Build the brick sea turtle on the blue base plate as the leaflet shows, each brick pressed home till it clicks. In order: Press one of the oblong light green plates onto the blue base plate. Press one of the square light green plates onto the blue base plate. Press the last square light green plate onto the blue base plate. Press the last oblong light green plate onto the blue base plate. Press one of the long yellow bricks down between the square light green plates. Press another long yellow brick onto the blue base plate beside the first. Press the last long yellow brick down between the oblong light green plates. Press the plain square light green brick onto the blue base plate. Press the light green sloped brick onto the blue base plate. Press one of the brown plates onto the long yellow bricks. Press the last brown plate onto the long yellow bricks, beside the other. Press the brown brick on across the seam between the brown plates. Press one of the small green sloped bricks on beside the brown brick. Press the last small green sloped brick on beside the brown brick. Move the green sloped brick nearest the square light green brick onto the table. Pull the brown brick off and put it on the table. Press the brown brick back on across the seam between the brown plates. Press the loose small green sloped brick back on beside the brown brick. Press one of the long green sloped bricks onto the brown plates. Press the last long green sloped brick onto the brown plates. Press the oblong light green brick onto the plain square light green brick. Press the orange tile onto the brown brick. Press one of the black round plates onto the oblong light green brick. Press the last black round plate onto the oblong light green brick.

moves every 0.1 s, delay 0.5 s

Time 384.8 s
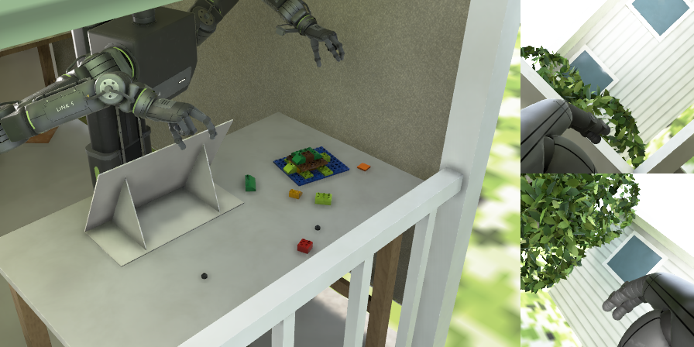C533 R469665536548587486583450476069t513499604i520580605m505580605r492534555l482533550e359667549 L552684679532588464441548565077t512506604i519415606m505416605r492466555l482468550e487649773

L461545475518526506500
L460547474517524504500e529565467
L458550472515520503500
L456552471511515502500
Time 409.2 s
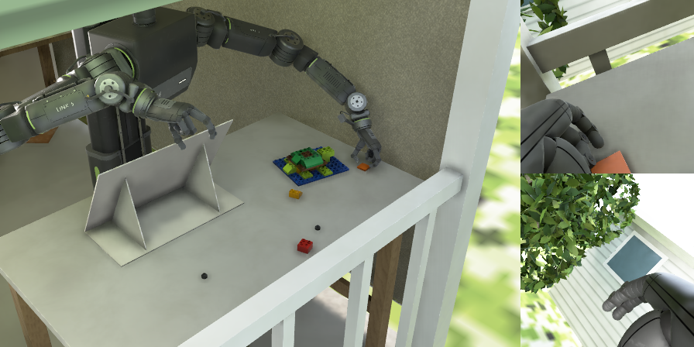C533 R469665536548587486583450476069t513499604i520580605m505580605r492534555l482533550e359667550 L586768668475593471424500565025t513487591i513435591m505463563r492466555l482467550e523691726

Lt500496500i500505500
hold
hold
Li500505500
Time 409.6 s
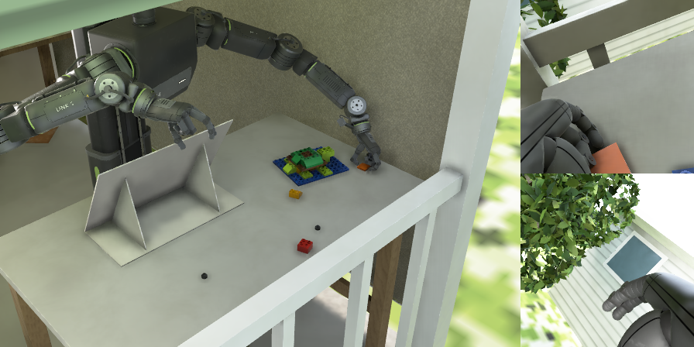C533 R469665536548587486583450476069t513499604i520580605m505580605r492534555l482533550e359667550 L586769669475593471424500565025t513487590i513434591m505463563r492466555l482467550e523692725

hold
Lt500498501i501504501
Lt499501500i500500501
Lt500497500i501503499m500500499r500500499
Lt500493498i501507497m500500497r500500497l501500498
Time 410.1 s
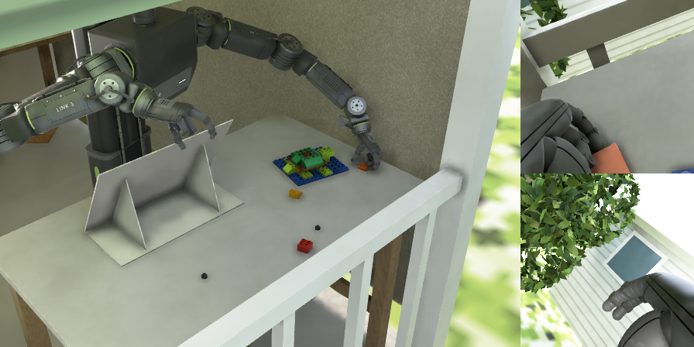C533 R469665536548587486583450476069t513499604i520580605m505580605r492534555l482533550e359667549 L586769669476593471424500565019t514484590i514439591m505463563r492466555l482467550e523692725

Lt500490498i501509496
Lm500500497
Lt500490497i501511496m500500497r500500498l500500498
Li502511496r500500498
Lm500500497r500500498l500500498
Lr500500498l501499498
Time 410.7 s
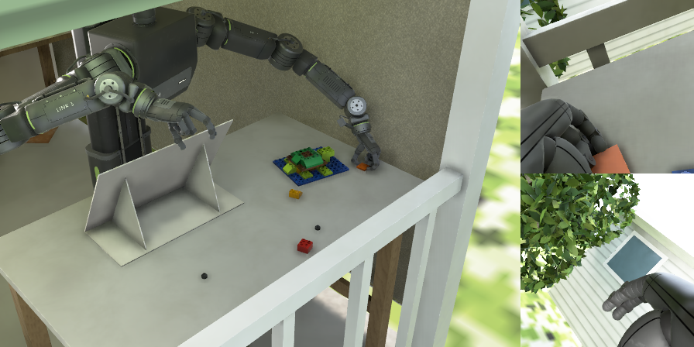C533 R469665536548587486583450476069t513499604i520580605m505580605r492534555l482533550e359667550 L586769669476593471424500565016t514482590i515442591m505463561r492466553l482467549e523692725

hold
L499492500m500500498r500500498l500499498
L499475500
L495456500t500492497i501510496m500500498r500499498
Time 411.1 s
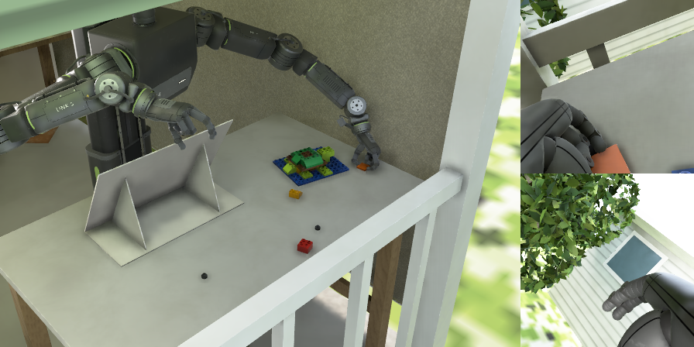C533 R469665536548587486583450476069t513499604i520580605m505580605r492534555l482533550e359667549 L586769669476593471424500565016t514482591i514442591m505463558r492466551l482467546e523692725

L485442502t500493498i501509497m500499498l500499499
L468446502500501500500t500492497i502510496
L450460502500504500500t500491497i502511496r499499499e488461541
L437478501500509501500t500490496e484473537
L431491501499515501500r499499500e484486530
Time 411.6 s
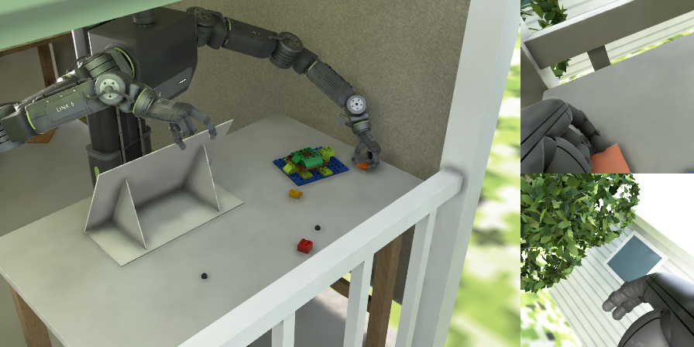C533 R469665535548587486583450476069t513499604i520580605m505580605r492534555l482533550e359667550 L586765668476593472424500565016t514481591i514442592m505463555r492466548l482466544e523687730

L430499501499520501500r500499500e485495524
L430503501500522501500
L439507501500520501500
L454511501500515501500
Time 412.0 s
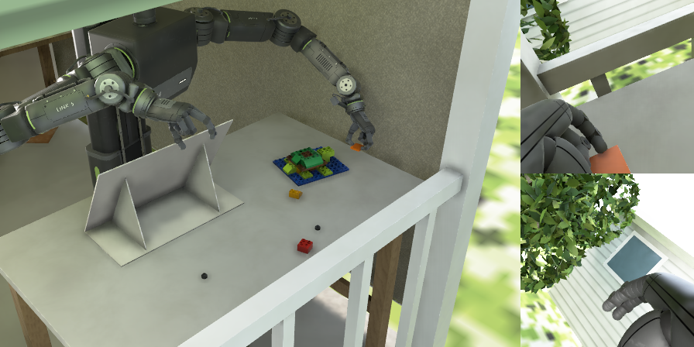C533 R469665536548587486583450476069t513499604i520580605m505580605r492534555l482533550e359667550 L574748669476593473426501567016t514481591i515442592m505462553r492465547l482465543e520672744

L471512501500509501500
L484509500
Lt500494497i501508496
L497501500500501501500t500497498i500506498
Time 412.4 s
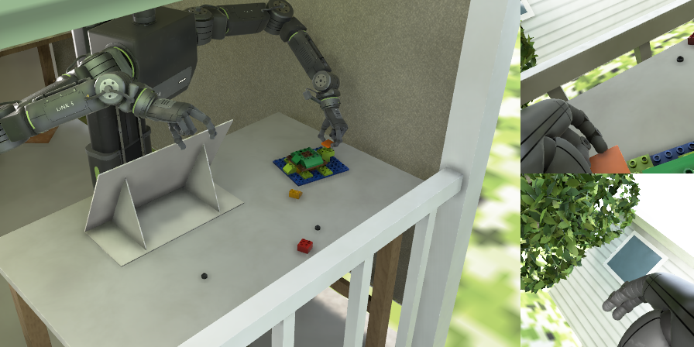C533 R469665536548587486583450476069t513499604i520580605m505580605r492534555l482533550e359667550 L550748669471593479442501582016t514481591i514442592m505462553r491464547l482465543e514671752

Li501506498
hold
hold
L498502501499500503500
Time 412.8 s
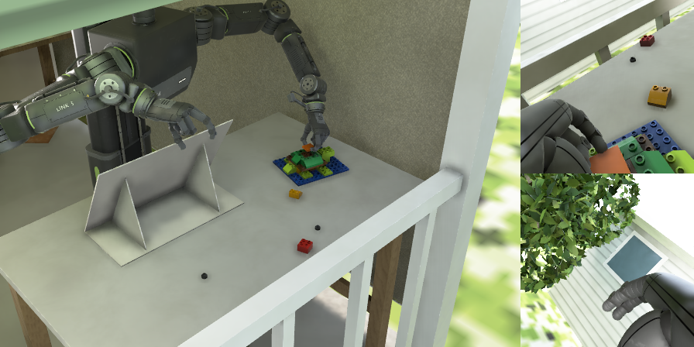C533 R469665536548587486583450476069t513499604i520580605m505580605r492534555l482533550e359667550 L540752669468593482451500587016t514481591i514442592m505462553r492464547l482465543e514672753

L498504501498501506500
L498505500
L499505500
L499505500
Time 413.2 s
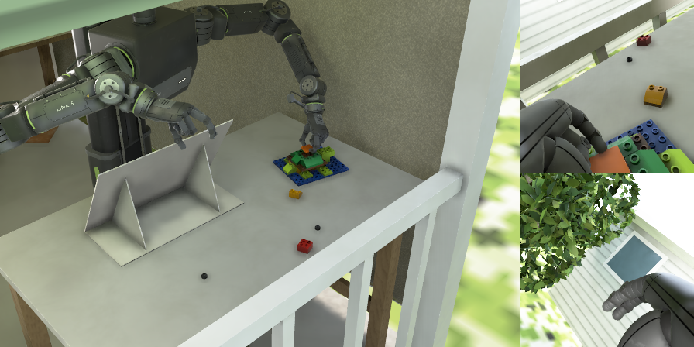C533 R469665536548587486583450476069t513499604i520580605m505580605r492534555l482533550e359667550 L540752669467593482452500588016t514481591i514442592m505462553r492464547l482465543e514672753

L499505501499500500500
L500504501
hold
L499502501
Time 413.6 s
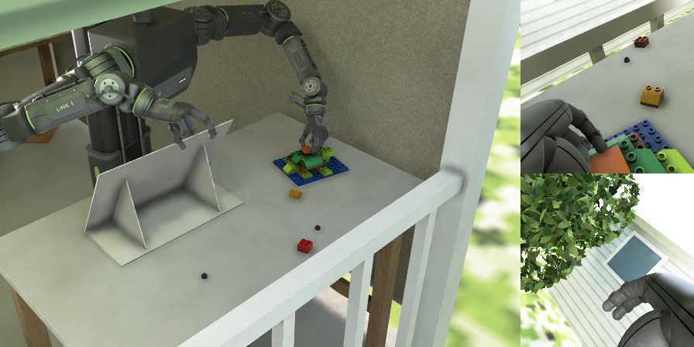C533 R469665536548587486583450476069t513499604i520580605m505580605r492534555l482533550e359667550 L540753669462591481453499588016t514481591i515442592m505462553r492464547l482465543e514674752

hold
L498500500
Lt500496498i501507497
L499500499t500495498i501508497
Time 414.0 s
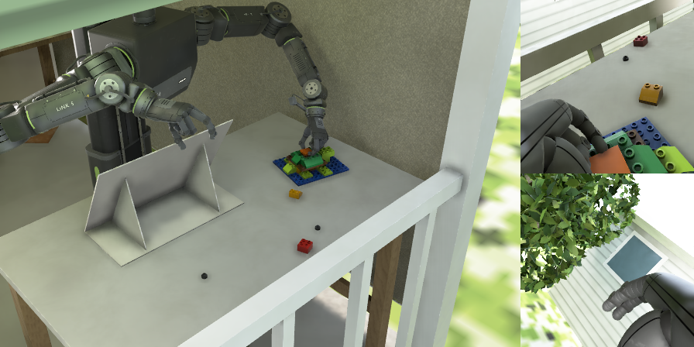C533 R469665536548587486583450476069t513499604i520580605m505580605r492534555l482533550e359667550 L540755669462590480453499588016t514481591i515442592m505462553r492464547l482465543e514675752

L500501499t500497499i501506498
L500502500t500496498
L499503501t500495498i501508497
L499504501t499494498i501509497
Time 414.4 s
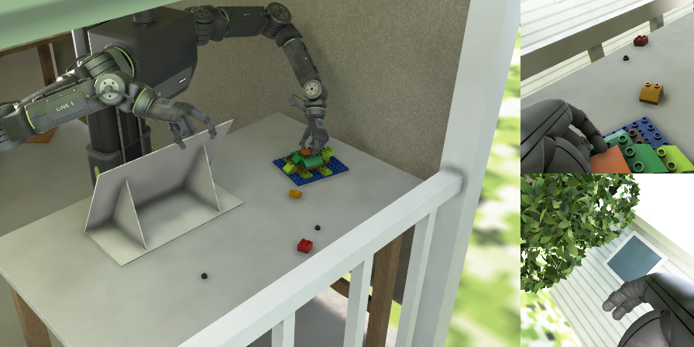C533 R469665536548587486583450476069t513499604i520580605m505580605r492534555l482533550e359667550 L539755669462590480452499588016t514481591i515442592m505462553r492464547l482465543e514675752

L499505501t499493498i501510496
L499507501t499492497i501511495
L499507501t499491497i501512495
hold
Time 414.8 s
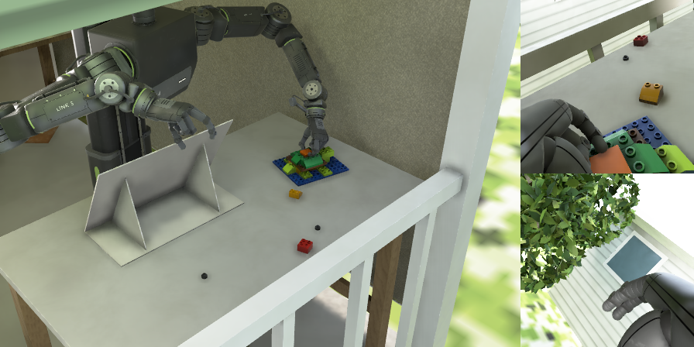C533 R469665536548587486583450476069t513499604i520580605m505580605r492534555l482533550e359667550 L540755669462590480453499588016t515481591i515442592m505462553r492464547l482465543e514675751

Li502511496
hold
hold
L499502501t499495499i500506499
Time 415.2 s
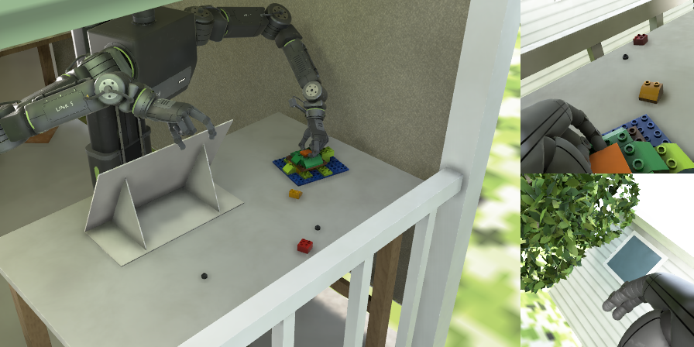C533 R469665536548587486583450476069t513499604i520580605m505580605r492534555l482533550e359666550 L539756669462590480453500588016t515481590i514442591m505462553r492464547l482465543e514676751

L499499501500500500500t499500500i499500500
L499498500t500501500i500499500
Lt500502500i500498500
L499498501t500503500i500498500
L499496501t499503500i499497500
L499492501500500499500t499503500i499496500m500501502r500500501l500500501
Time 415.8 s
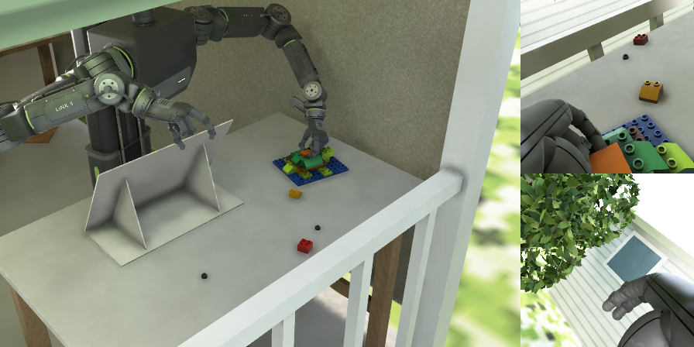C533 R469665535548587486583450476069t513499604i520580605m505580605r492534555l482533550e359667549 L540756669462590480452500588016t515481591i514442591m505462553r492464547l482465543e514676751

L499488500501500498500t499501500m500501505l500502502
L499490500501499497500r500502505l501502505
L498494501t499497500i500503500m500500508r500502508l501502506
L498498501501499498500t500492500i501509500
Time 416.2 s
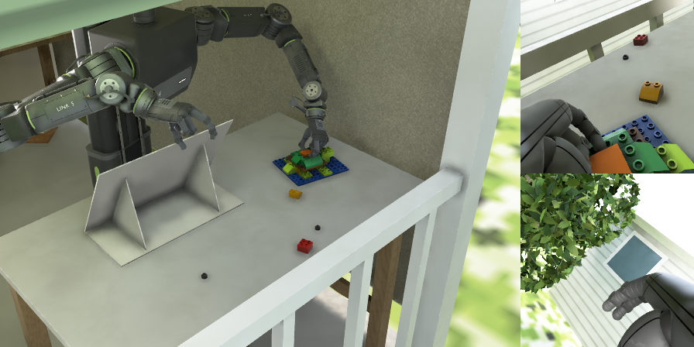C533 R469665536548587486583450476069t513499604i520580605m505580605r492534555l482533550e359667550 L540756669462590480453500588019t515483591i514440591m505462553r492464547l482465543e514676751

L499499501501500498500t501491500i501507500m500500504
L499501500501500498500t500497499i500502499m500500501r500499500
L499502500501500498500t500503500i500501500r500499500
L499503500t500501500i500504501r500501500
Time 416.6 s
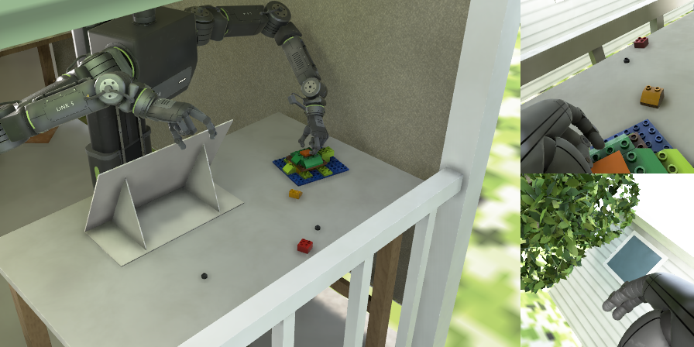C533 R469665536548587486583450476069t513499604i520580605m505580605r492534555l482533550e359667550 L540753669464591481452500588023t514485591i513436591m505463557r492465550l482467546e514673753

L499503501t500498500r500501500
L499504501t501496500
L500505501t500496500
L500505500t500496500
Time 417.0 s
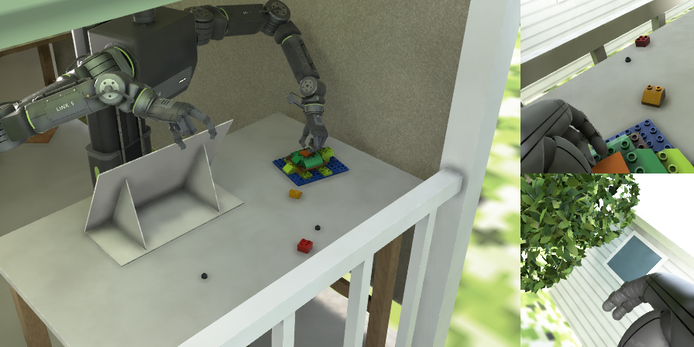C533 R469665536548587486583450476069t513499604i520580605m505580605r492534555l482533550e359667550 L539753669467592482452500588012t514478590i514443591m505463562r492466555l482467550e514673753

L500506501t500499500i500501500
L499507501t501498498i501504498m500500499r500499499
L499507501t501494497i502508496m500500497r500500498l500500498
L499509501t501492497i502509496r500500497
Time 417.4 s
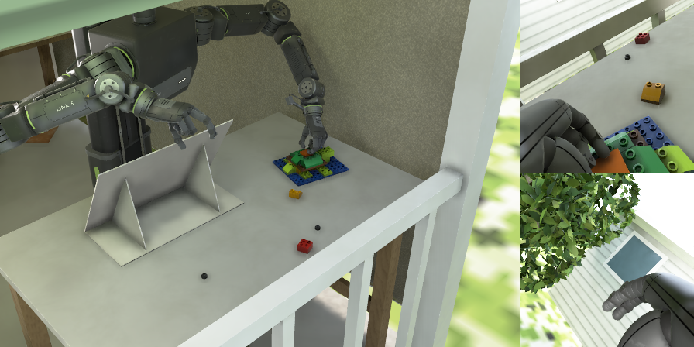C533 R469665536548587486583450476069t513499604i520580605m505580605r492534555l482533550e359667550 L539754669467593482452500588009t514477590i515447592m505464562r492467555l482467550e514674752

L499509501t500493498i501506498m500500497
Lt499497500i499500501m500500497r500500498l501500498
Lt499501502i499496503r500500498
Lt498503504i498495504m500500497r500500498l501499498
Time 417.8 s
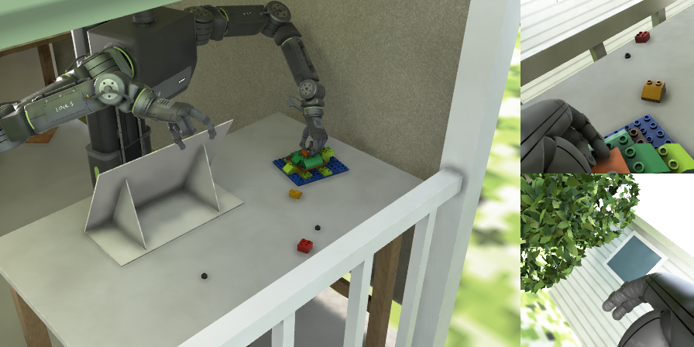C533 R469665535548587486583450476069t513499604i520580605m505580605r492534555l482533550e359667550 L540755669468593482452500587005t515475589i515450590m505464562r492466555l482467550e514674752

Li499494504r500500498l500500498
Lt498504504m500499498r500499499l500499499
L499505501i498493504m500500501
L499501501t498505504m500500502r500499501l500500501
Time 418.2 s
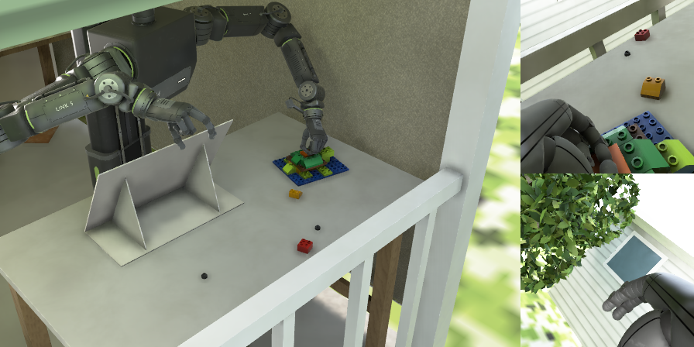C533 R469665536548587486583450476069t513499604i520580605m505580605r492534555l482533550e359666549 L539756669468593482452500587000t516468585i517457586m505463558r492467552l482467547e514675751

L499497501500500500500
L499495501t499505504i499494504m500500502r500500502l500500501e501495500
L499493499t499506503i499495503m500500502l500500502
L499485490500500499500i499496501r500500502l500500503
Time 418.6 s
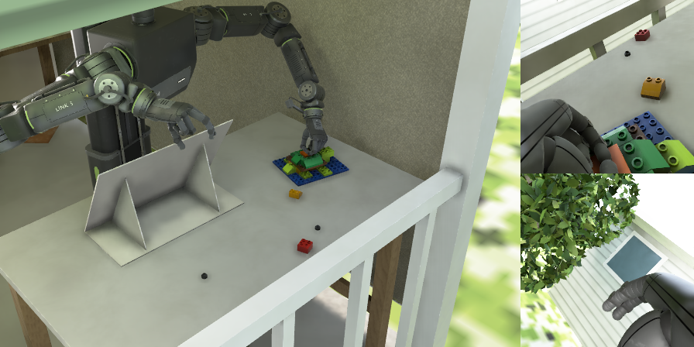C533 R469665536548587486583450476069t513499604i520580605m505580605r492534555l482533550e359666550 L540756669468593482452500587000t516468586i516455587m505463555r492466550l482466545e514675752

L499479477501500498500m500500504
L501484456502499496500t499506501i499494500r500500502
L502494438503498494500t499505500l500500501
L503502427505498492500r500500502
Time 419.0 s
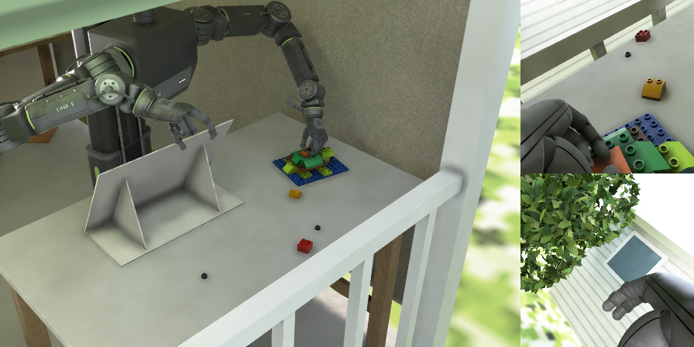C533 R469665535548587486583450476069t513499604i520580605m505580605r492534555l482533550e359667549 L540755669468593482451500587004t515473590i515448591m505463558r492466552l482467547e514673752

L503506423505498490500i500499500
L502507423506497489500
L502508423506496488500
L503508423506496488500e508520423
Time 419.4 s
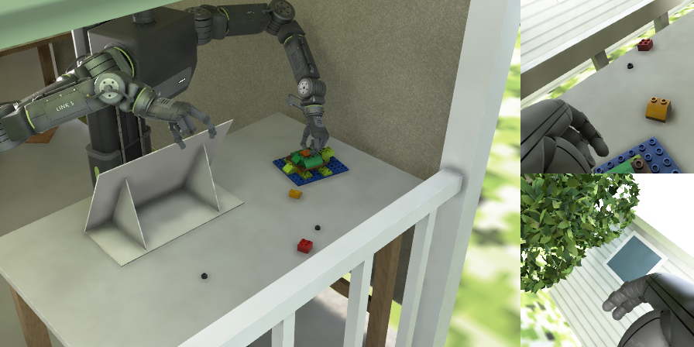C533 R469665536548587486583450476069t513499604i520580605m505580605r492534555l482533550e359667550 L540750656472595484451500587012t514478591i514443592m505463562r492466554l482467549e520670743

L503509422506497488500
L503509422505497489500
L502510425505497491500
L501513439503498493500
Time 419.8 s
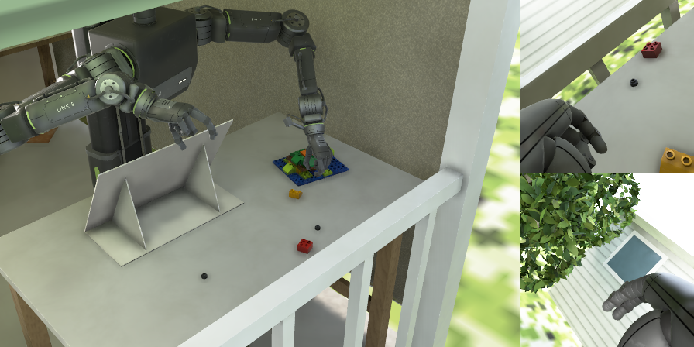C533 R469665535548587486583450476069t513499604i520580605m505580605r492534555l482533550e359667550 L542753629483598491448499586014t514480591i514442592m505463562r492466555l482467550e529674719

L500514457502499495500
L500511478
L500505492
hold
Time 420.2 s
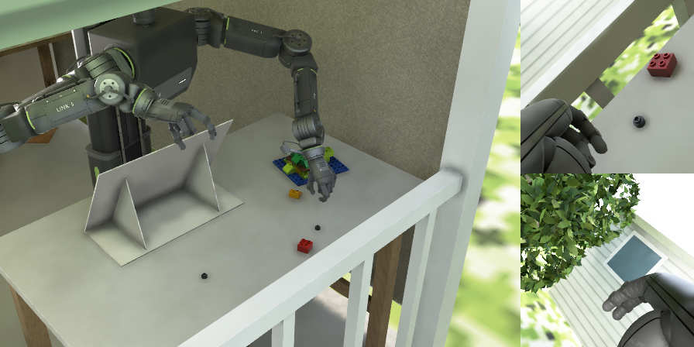C533 R469665535548587486583450476069t513499604i520580605m505580605r492534555l482533550e359667550 L544756601495600498445499584014t514480591i514442592m505463562r492466555l482467550e528680690

hold
hold
L498514500e495507492
L497526500
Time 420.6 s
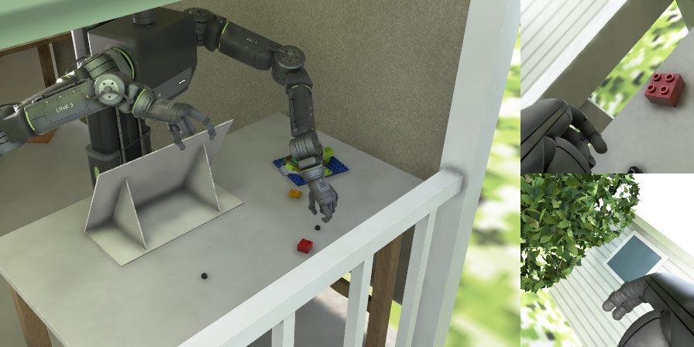C533 R469665535548587486583450476069t513499604i520580605m505580605r492534555l482533550e359667550 L544760590499600500445499583014t514480591i514442592m505463562r492466555l482467550e523684678

L498527501
L499519501
hold
hold
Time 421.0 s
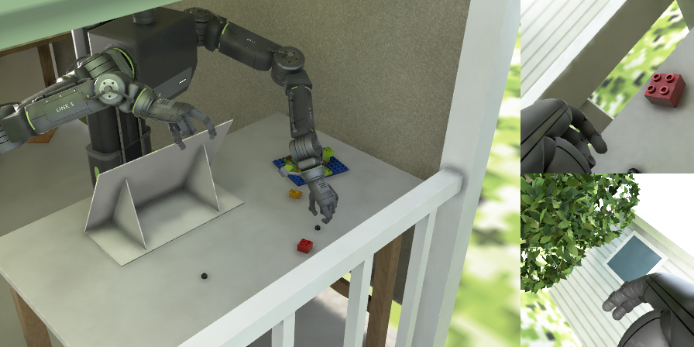C533 R469665535548587486583450476069t513499604i520580605m505580605r492534555l482533550e359667550 L544761590500600500445500583014t514480591i514442592m505463562r492466555l482467550e523685677

hold
hold
L499500501t500497500i500503500
Lt501495500i501505500
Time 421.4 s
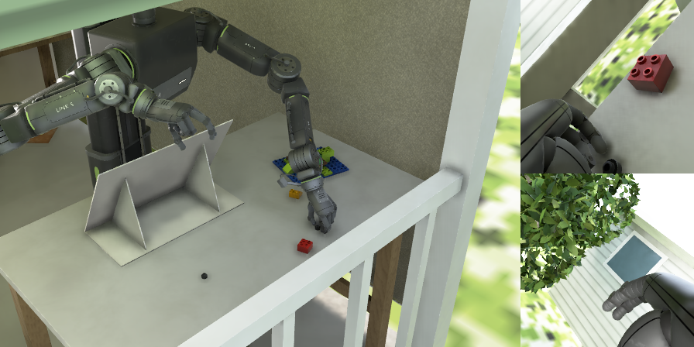C533 R469665535548587486583450476069t513499604i520580605m505580605r492534555l482533550e359667550 L544769589500600500445500583014t514480591i514442592m505463562r492466555l482467550e520689675

hold
Li501505501
Li500505501
Lt500499500
Li500501500
Lt500499499i500502499
